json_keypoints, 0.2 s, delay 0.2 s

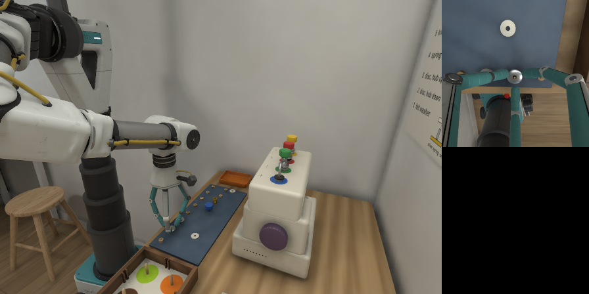R 351 -156 30, 0 0 -100, -66 -75 0, 25, tips 0 -19 199, 17 10 199, -17 10 199. Base. Camera 615 -671 500, -20 91 -36, 98 22 1
{"arm": {"points": [350.9, -155.9, 150.4, 365.5, -138.6, 30.4, 335.6, -172.5, 30.4], "thumb": [0.0, -18.7, 199.4], "index": [16.5, 9.6, 199.4], "middle": [-16.7, 9.5, 199.5]}, "base": [0.0, 0.0, 0.000]}

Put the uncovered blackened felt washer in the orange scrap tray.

{"arm": {"points": [366.0, -155.9, 217.1, 380.1, -139.3, 97.1, 351.4, -171.8, 97.1], "thumb": [0.0, -18.1, 199.4], "index": [15.5, 9.6, 199.4], "middle": [-16.2, 9.0, 199.4]}}
